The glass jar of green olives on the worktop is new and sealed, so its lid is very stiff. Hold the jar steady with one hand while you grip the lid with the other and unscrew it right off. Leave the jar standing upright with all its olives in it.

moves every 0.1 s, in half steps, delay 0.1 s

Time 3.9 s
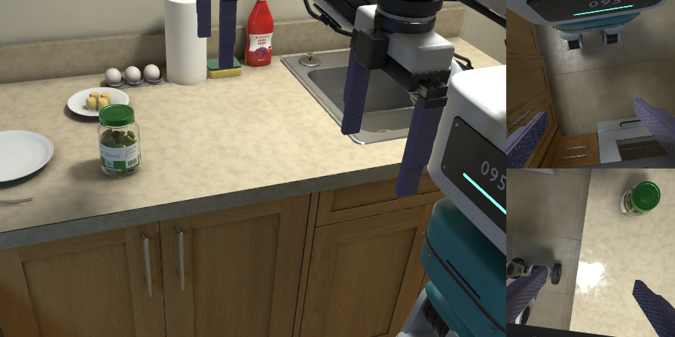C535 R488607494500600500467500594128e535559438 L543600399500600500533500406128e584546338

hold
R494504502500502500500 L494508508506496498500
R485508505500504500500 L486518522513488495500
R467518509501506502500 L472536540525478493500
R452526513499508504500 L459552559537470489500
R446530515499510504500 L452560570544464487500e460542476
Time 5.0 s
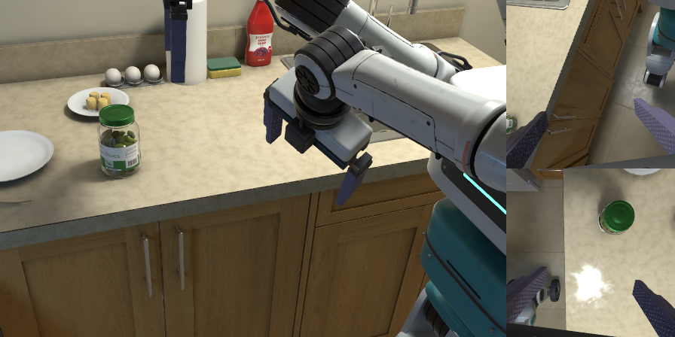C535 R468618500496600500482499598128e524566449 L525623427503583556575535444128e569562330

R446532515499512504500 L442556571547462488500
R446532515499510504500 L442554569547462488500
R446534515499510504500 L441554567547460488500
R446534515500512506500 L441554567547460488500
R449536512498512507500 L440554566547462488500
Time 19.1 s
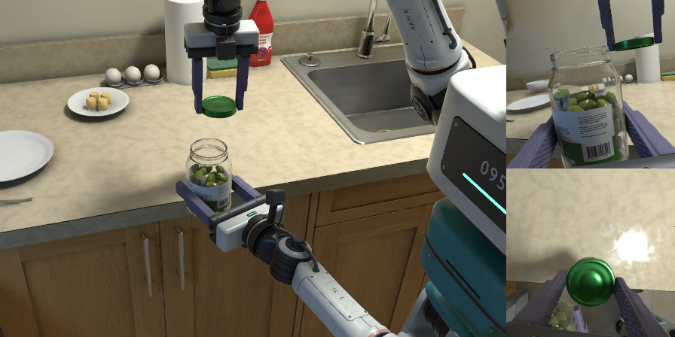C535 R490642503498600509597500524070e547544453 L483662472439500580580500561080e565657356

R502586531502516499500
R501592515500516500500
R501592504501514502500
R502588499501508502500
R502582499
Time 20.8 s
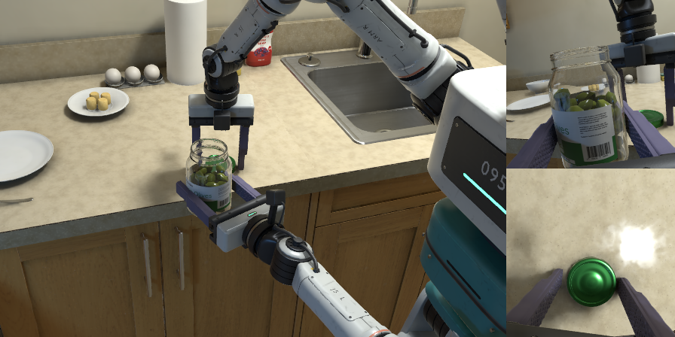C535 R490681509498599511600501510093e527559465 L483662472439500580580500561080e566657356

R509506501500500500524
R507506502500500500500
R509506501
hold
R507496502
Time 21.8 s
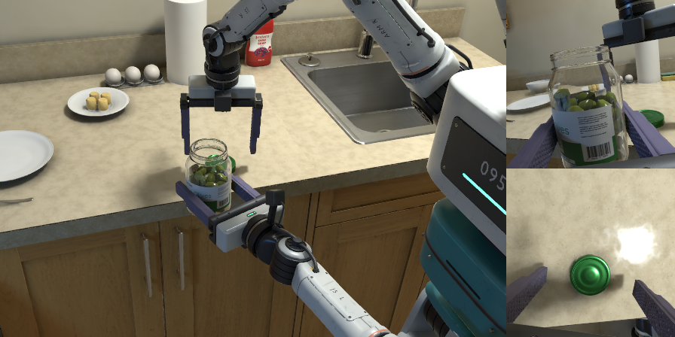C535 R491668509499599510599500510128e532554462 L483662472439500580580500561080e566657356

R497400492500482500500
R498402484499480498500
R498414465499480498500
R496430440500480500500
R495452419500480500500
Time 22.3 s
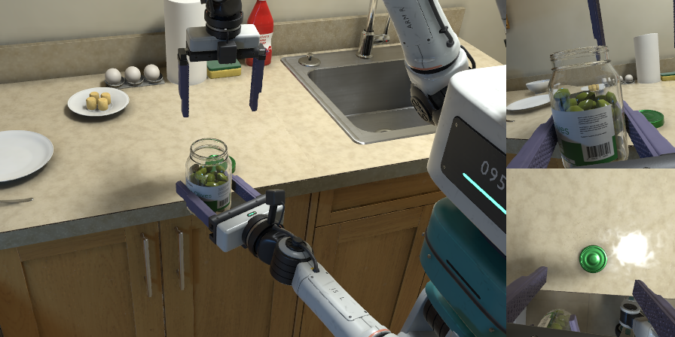C535 R490642503497599510596500528128e546544456 L483662472439500580580500561080e566657356

R495474406500480500500
R493490403500480500500
R493498401499480498500
R494514405499484498500
R494538415498490501500
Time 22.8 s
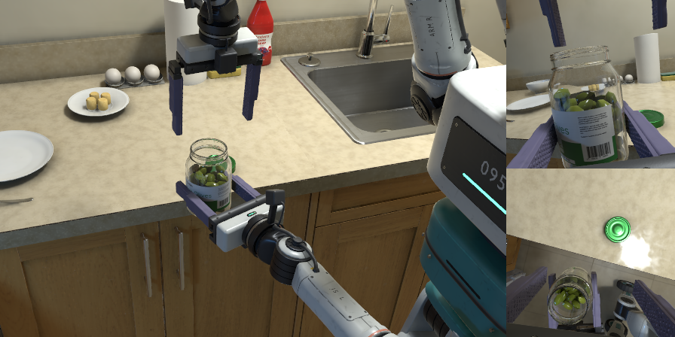C535 R488637477495599510589500546128e555543442 L483662472439500579579500561080e566657356

R495556438498494501500
R498566469
R500562489
R501542497
R501520497
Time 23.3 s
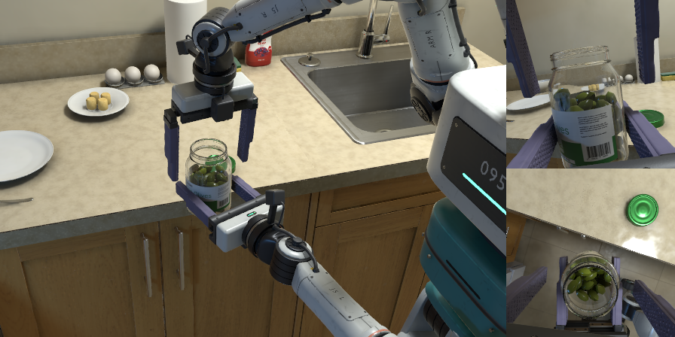C535 R488652466495599509587500549128e552548435 L482662472439500580580500561080e566657356

R502506499
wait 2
R500500500
hold
R500500500500500500460
R500498500500500500460
R500498500500500500460
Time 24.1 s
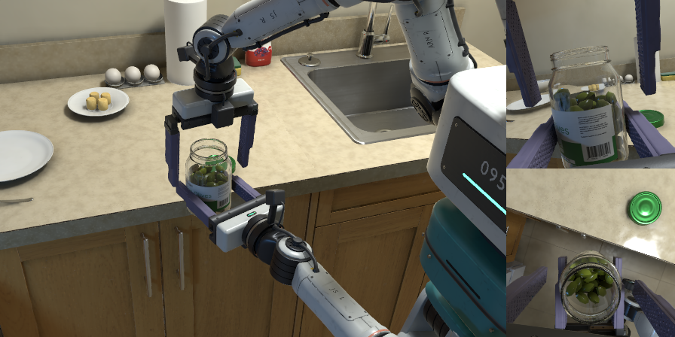C535 R488654466495599509587500549128e551548435 L483662472439500580580500561080e566657356

hold
R500500500500500500460
R500500500500500500460
R502500499500500500460
R502500499500500500490
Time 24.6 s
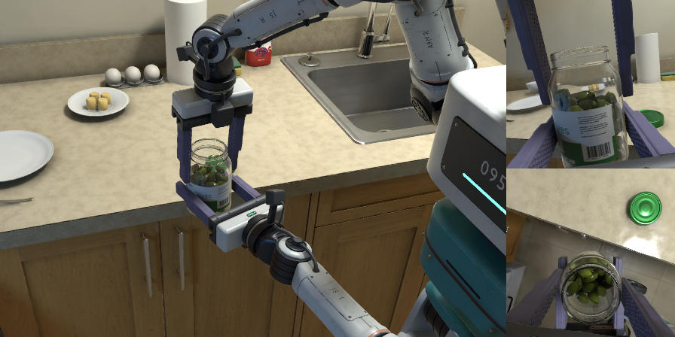C535 R487654466495599509587500549083e551548435 L483662472439500580580500561080e565657356

R502500499500500500490
R500500500500500500490
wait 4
L500498500500500500540
L500498500500500500540
L500498500500500500540
R500496500 L502502499500500500533
hold
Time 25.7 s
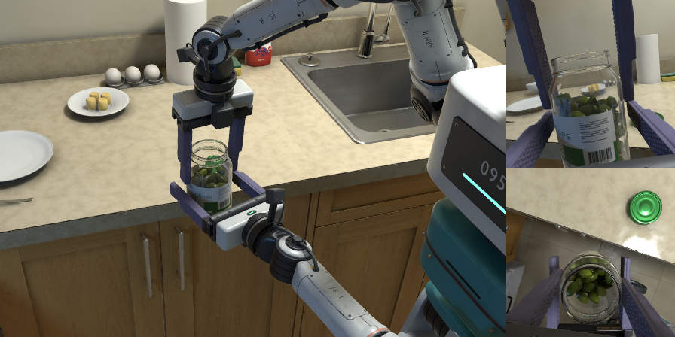C535 R488655466495599509587500549083e550548435 L483661472439500580580500561116e565657356

hold
R497494503 L502502495
R491496512 L507502491
R481496524 L513500483
R469496538 L520500474
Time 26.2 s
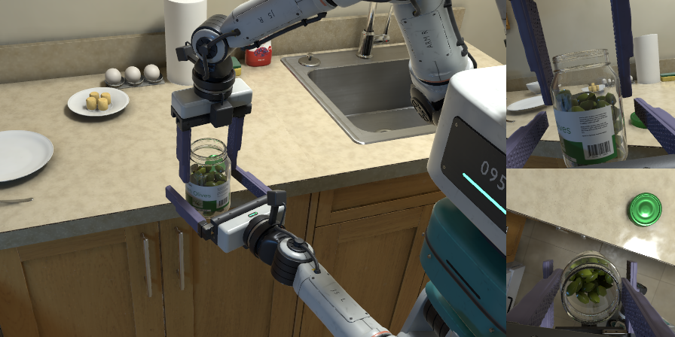C535 R487654467495599509587500549083e550548436 L483662471439499579579500561128e565657355

R458496551 L526500465
R451494560 L530500464
R445494562 L528500465
R439496562 L525500468
R435496557 L519498476
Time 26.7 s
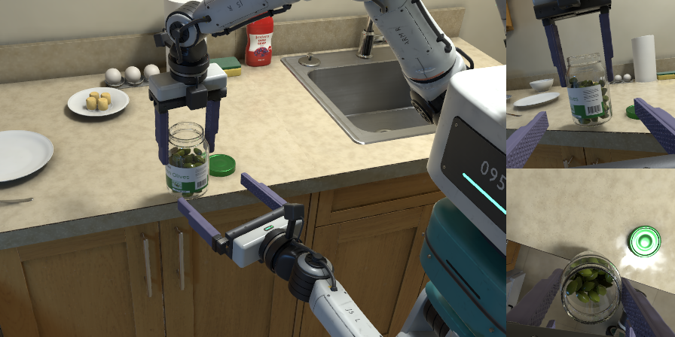C535 R475654481496600508587500549083e538552447 L490662462439500579579500561128e566656342

R434496553 L512498485
R431496550e449550531 L507500491
R427496547e448560527
R425496546e451566534
R425496546e452576544
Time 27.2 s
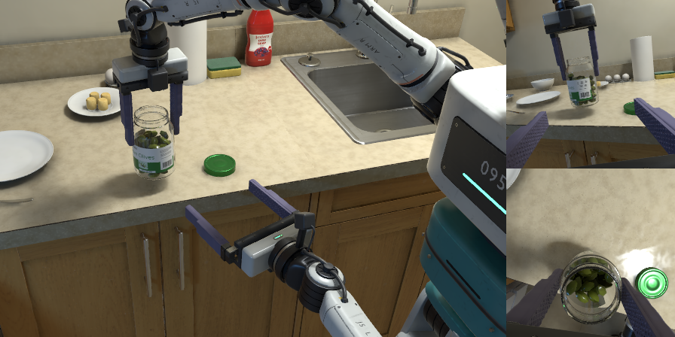C535 R456654496496600508587499549083e523565459 L493662458439500579579500561128e567656337

R436506540e458578544
R453524529e470568536
R472532516
R487528505
R495518498
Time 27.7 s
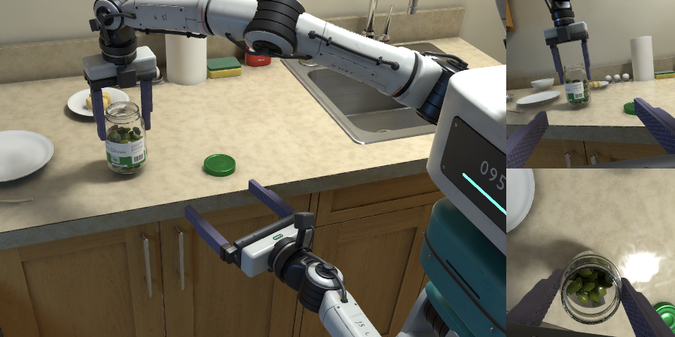C535 R441660506496600509587499549083e513585470 L493662458439500579579500561128e567656337

R499508498
R499506498
hold
hold
hold
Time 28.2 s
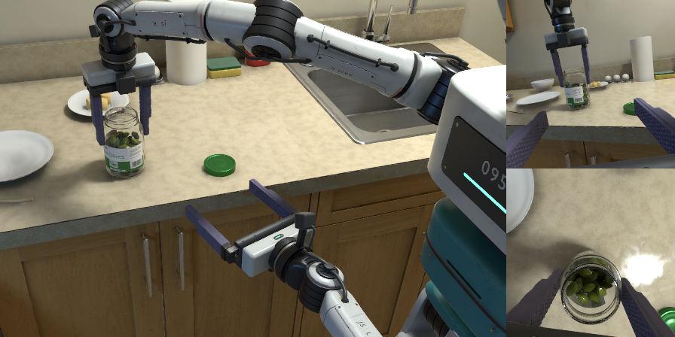C535 R441662506495599509587500549083e512586470 L493662458439499580580500561128e567656337

R499508498500500500540
R499508498500500500540
R499508498500500500540
R500508500500500500540
R500502500500500500528
hold
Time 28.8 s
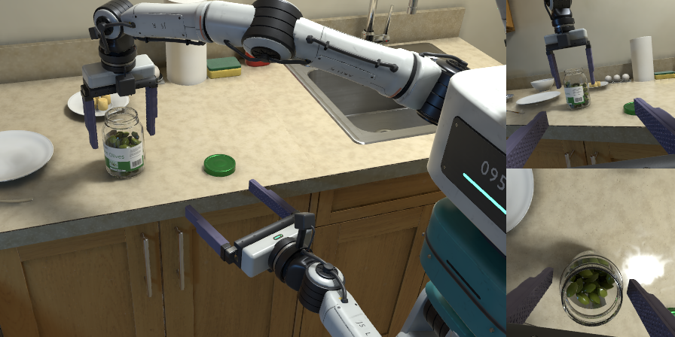C535 R441663506495599509587500549121e512586470 L493662458439500580580500561128e567656337

R500496500
R501484497
R504464494
R507436489
R510416486
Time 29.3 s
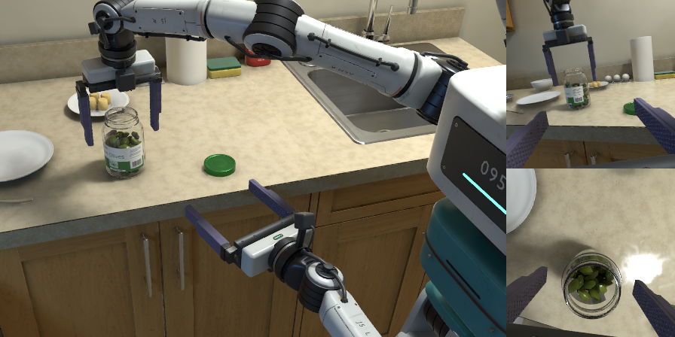C535 R441659505495599509587500549128e513584469 L493662458439500580580500561128e567656337

R520410484
R532416482
R551434482
R566454483
R557472486
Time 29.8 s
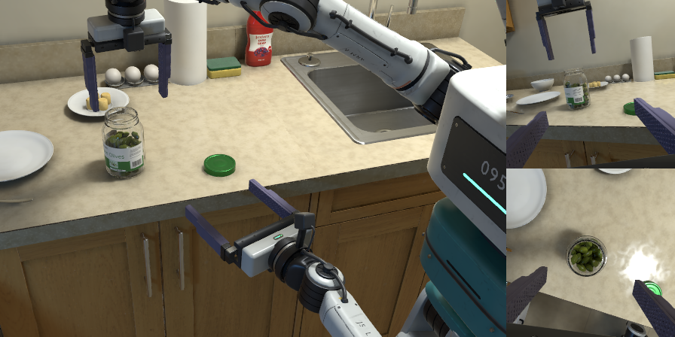C535 R449637501494599509587500549128e520569462 L493662458439499580580500561128e567656337

R535484492
R516494497
hold
hold
hold
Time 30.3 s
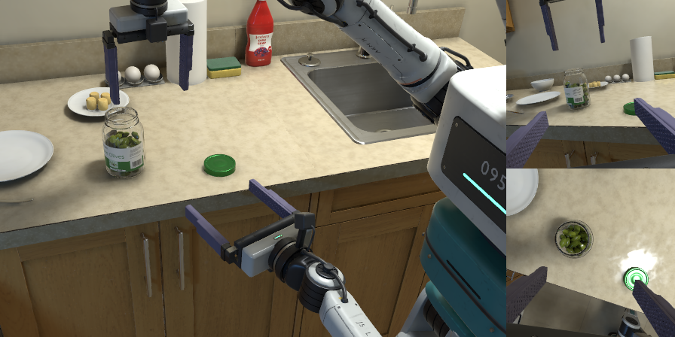C535 R457632498495599509587500549128e527561456 L493662458439499580580500561128e567656337

R500502500
hold
hold
hold
hold
hold
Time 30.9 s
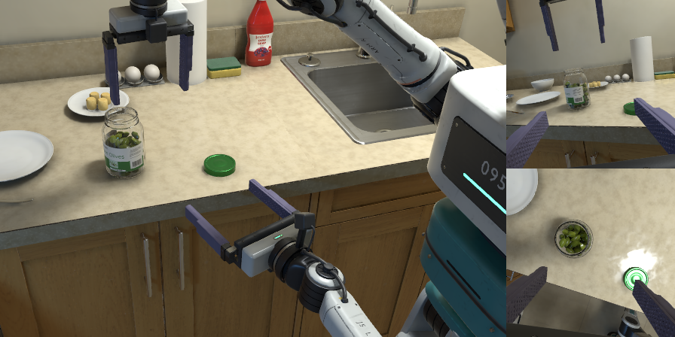C535 R457632498495599509587500549128e527561456 L493662458439500580580500561128e567656337

hold
hold
hold
hold
hold
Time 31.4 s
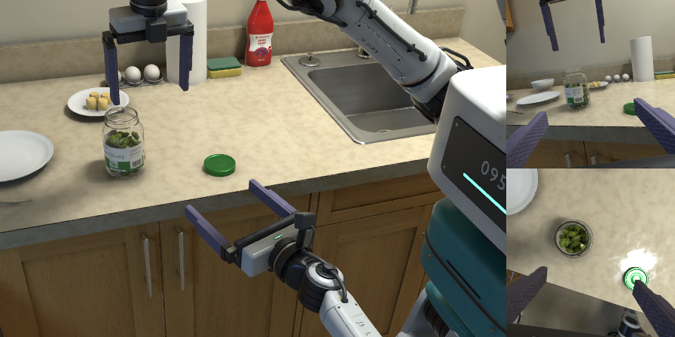C535 R457633498495599509587500549128e527561456 L493662458439500580580500561128e567656337

done
